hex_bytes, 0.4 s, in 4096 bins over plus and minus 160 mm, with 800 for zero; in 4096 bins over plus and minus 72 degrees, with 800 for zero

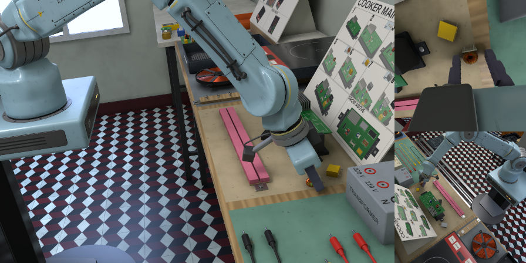R 173 448 678, 40 92 2, 5 1 -100, 42. Camera 469, -5 45 89, 99 10 0

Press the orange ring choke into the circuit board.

7F681D8318008008006C4
